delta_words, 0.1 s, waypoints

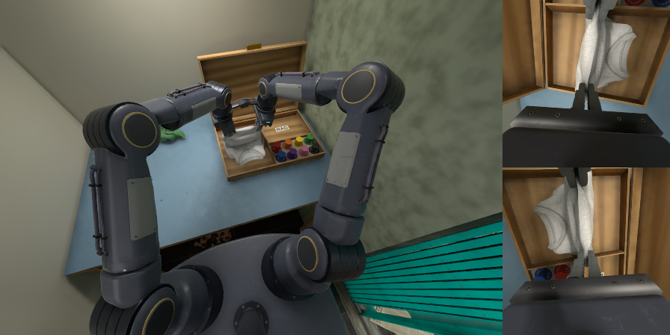R 28 581 582, -17 97 16, -26 -20 94, 7. L -90 580 547, 6 97 22, 31 19 -93, 5. Base. Head -15 57. Camera 706, 0 84 54, 100 0 0

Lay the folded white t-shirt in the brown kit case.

R down 10 away 20 tipaway 2 tipleft 1 close 2 L down 10 away 10 tipaway 3 tipleft 1 close 1 B500500500 E501500
